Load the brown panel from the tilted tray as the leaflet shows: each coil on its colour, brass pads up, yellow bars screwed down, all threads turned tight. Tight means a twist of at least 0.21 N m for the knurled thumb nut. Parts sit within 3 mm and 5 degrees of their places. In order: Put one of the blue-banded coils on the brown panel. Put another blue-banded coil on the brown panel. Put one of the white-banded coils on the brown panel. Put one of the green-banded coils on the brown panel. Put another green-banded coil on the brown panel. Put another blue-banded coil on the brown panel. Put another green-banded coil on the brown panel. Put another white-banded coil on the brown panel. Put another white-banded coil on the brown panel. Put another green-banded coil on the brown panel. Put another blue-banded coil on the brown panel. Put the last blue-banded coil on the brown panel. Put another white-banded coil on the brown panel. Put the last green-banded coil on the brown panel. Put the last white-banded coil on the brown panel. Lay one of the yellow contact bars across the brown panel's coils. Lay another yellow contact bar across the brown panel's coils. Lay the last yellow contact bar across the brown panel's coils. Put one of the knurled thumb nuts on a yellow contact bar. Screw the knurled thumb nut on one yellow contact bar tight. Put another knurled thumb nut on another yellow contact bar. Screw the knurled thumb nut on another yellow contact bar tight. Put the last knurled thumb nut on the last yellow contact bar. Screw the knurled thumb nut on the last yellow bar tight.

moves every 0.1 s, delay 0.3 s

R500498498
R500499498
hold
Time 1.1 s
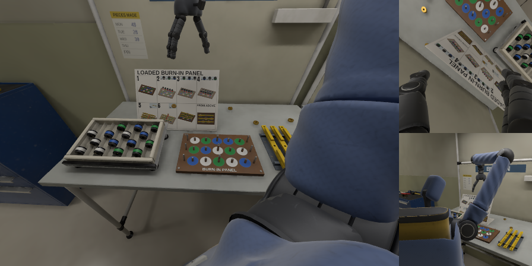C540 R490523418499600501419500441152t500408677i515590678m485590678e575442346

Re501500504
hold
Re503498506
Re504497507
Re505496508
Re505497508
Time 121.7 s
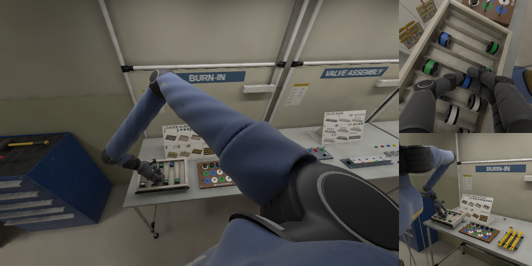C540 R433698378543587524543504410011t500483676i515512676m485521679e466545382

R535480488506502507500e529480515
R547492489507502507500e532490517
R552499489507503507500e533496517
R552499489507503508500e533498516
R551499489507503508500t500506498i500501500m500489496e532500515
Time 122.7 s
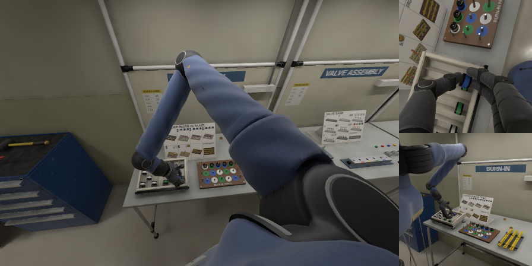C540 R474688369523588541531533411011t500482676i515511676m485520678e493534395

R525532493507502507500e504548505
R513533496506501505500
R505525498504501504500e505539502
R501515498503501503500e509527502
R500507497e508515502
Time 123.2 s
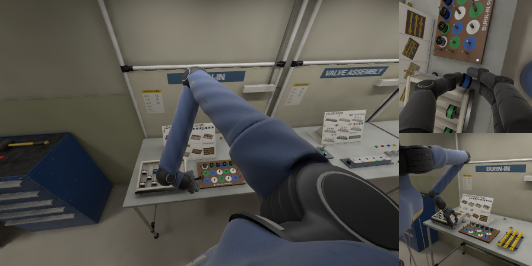C540 R491701366513585550522547415011t500482676i515512676m485521679e495553398

R500503498501500501500
hold
hold
hold
hold
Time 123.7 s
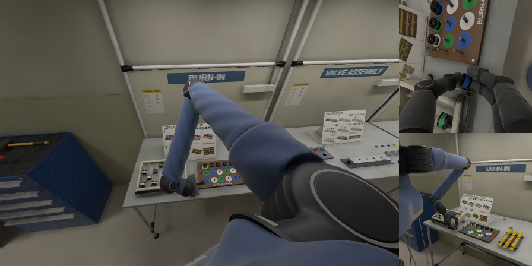C540 R491707366510584553519550416011t500482676i515512676m485521679e496561398

R499505499501500499500
R498512499
R499512499
R499507499t500504498m500491497
R500503498t500501499m500497499
Rt500499500i500501500m500501500
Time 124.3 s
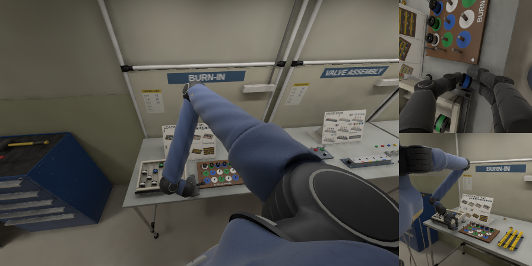C540 R491710366511584553520551416011t500482676i515512676m485521679e495565398

R500499498t500498500i500502500m500502500
Rt500497500i500504500m500504500
hold
Rt500498500i500504500m500502500
Ri500504501m500499500
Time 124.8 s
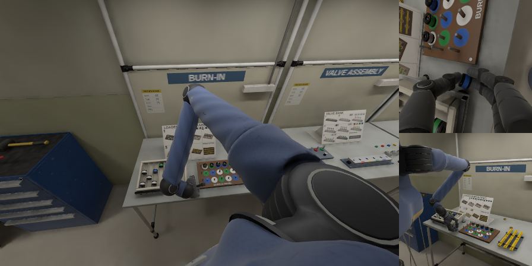C540 R491712366511584553519551416015t500480676i515513676m485522679e495566398

R499498497t500497500i500506501m500500499
R497496490i500506502
R495495483499500500500t500495501i500507502m500503500
R495497486494501501500t500496500i500506501e512488505
R497498494488501502500e549475518
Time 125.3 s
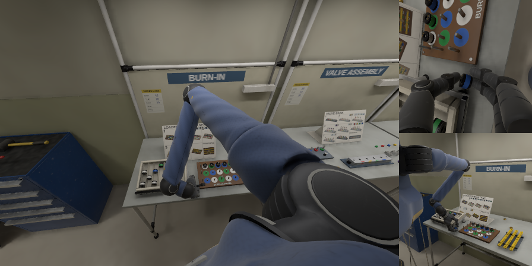C540 R490712365511584553519551416023t500477676i515519676m485524678e493566397

R498499502485500503500t500495500i500505500m500504500e572469525
R499500506484500504500i500504500e579471522
R498500508484500505500t500496500i500504500m500504500e583477518
R497502506482500505500t500496500i500504500m500504500e586485513
R496502505480500505500e584490508
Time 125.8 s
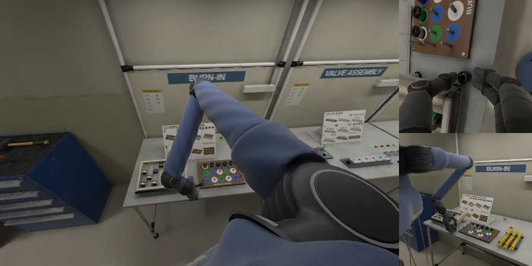C540 R489712362509592539518537409035t500470676i515527678m485528678e513556403

R497503504480500506500e577496504
R497503505481500506500i500501500e571504500
R499502503488500504500e549508499
R500500501495500502500
hold
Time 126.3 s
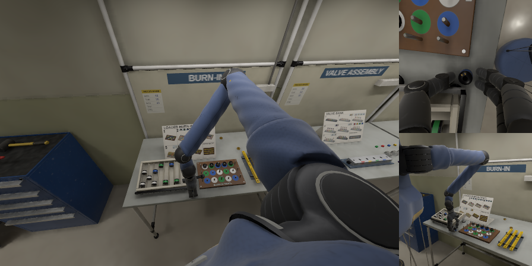C540 R487714364503600508516507402044t500466676i515532678m485532678e549552407

hold
R499499499t500504500i500496500m500495500e510506500
R500499500t500512500i500488500m500488500e512508499
R500499500m500488500e510507499
Rt500502500i500499500m500498500e505502501
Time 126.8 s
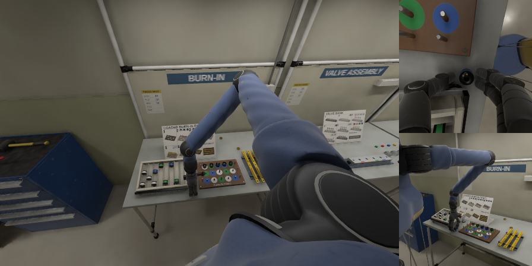C540 R487715364500600500516500401044t500466676i515532678m485532678e554554406

Rt500504499i500497499m500496499
Rt500508497i500494498m500494498
Rt500510497i500492498m500492498
Rt500509497i500492498m500492497
hold
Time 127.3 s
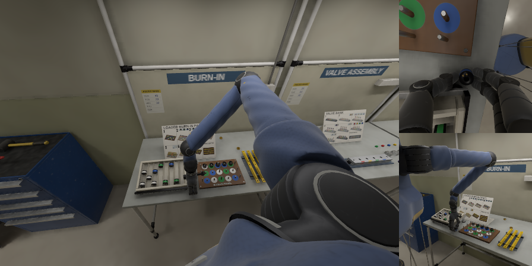C540 R486715365500600500516500401026t500475676i515524678m485523678e556555406

Rt500509497
Rm500493498
hold
R500499498
hold
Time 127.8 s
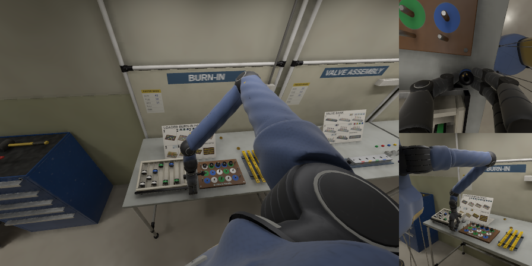C540 R487715365500600500516500401023t500476676i515522678m485522678e556555406

hold
R500498499
R500493499500499500500e510501500
R501485499e521502499
R504476501500497500500e532502497
R508468506500494500500e543502494
R516469513500492500500e555509488
R526475521500491500500e564511484
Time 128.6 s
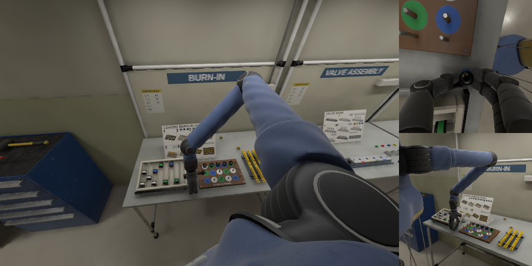C540 R487711365500600500518500402023t500476676i515522678m485522678e563556405

R535485527500491500500e563507481
R538492530500491500500e554499481
R538496531501491500500
R537497531501490500500
R537498530500490499500e546508478
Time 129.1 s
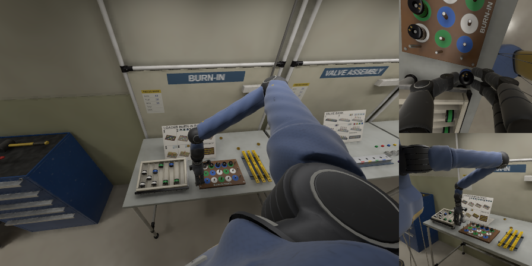C540 R499699376499600499533500405023t500476676i515522678m485522678e593558397

R536500529500491499500e540509479
R530504523501493500500e526501485
R519507515501495500500e514500492
R509507507501497500500
R502505501
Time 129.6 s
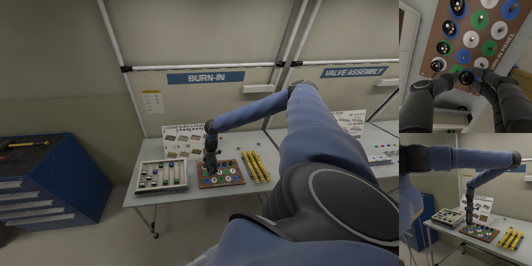C540 R519700393500600499549499413023t500476676i515522678m485522678e614559388

R500503499
R500502498
R500501498
hold
R500499499
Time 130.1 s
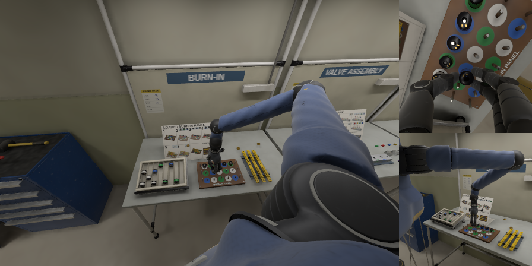C540 R522702396500600500552500415023t500476676i515522678m485522678e615559387

hold
hold
R499501498
R498505498
R498509498
R499512499
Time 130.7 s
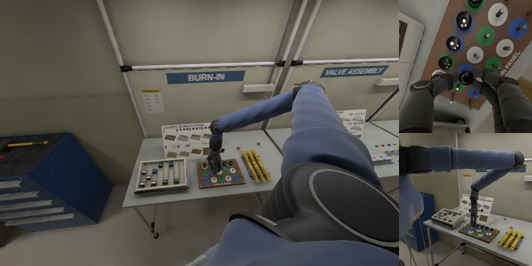C540 R522703396500600500552500415023t500476676i515522678m485522678e615560387

R500512498
R500510498
R499506499
R500503499
R500501498
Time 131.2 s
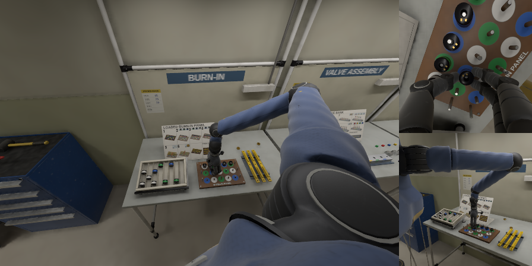C540 R522710396500600500552500415023t500476676i515522678m485522678e612562388

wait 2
Rt500507498i500495499m500495499
Rt500502500i500498500m500498500
Rt500499500i500501500m500501500
Rt500498500i500502500m500502500
Rt500497500i500503500m500503500
Rt500497500i500503500m500503500
Rt500497500
Ri500502500m500502500
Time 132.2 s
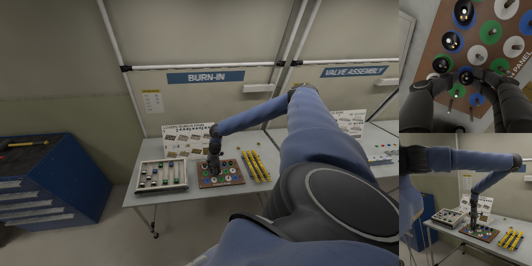C540 R522711396499600500552500415027t500474676i515524678m485524678e612563389

R500497499t500498500i500502500m500502500
R500488499t500498500
R498477499500500499500t500499500
R492465498501500498500e500487501
R483459497503501498500t500503500i500497500m500498500e491485505
R468463498504501497500t500501500i500498500e474486515
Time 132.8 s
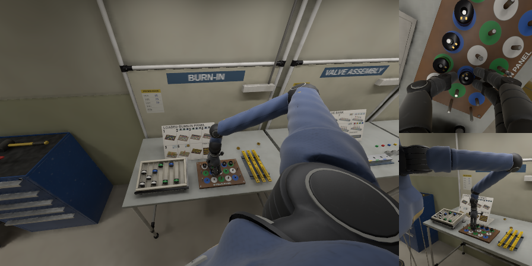C540 R522708396500600500552500414033t500471676i515527678m485527678e613561388

R454473498504501496500t500502500i500498500e454492524
R445483499504502496500t500502500i500499500m500498500e441495528
R443490498504502497500t500505499i500496499m500496499e437496526
R444492498504501497500t500500501i500499500m500499500
R444491498504501497500t500503499i500497499m500497499
